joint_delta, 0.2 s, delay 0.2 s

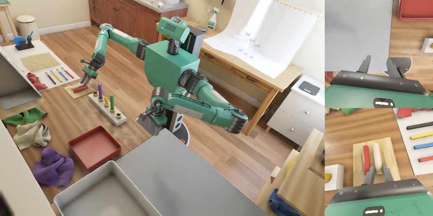R joints 103 84 -111 135 -129 61 -118, 515 -369 828, 64 1 -77, 1 -100 -1, 26. L joints 115 63 -95 112 107 -101 40, 503 332 973, 1 0 -100, -17 -99 0, 48. Torso joints 463. Base. Camera 1012 760 1727, -58 -46 -67, -71 69 14

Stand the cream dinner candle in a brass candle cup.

R492497497496489493506500 B500500500
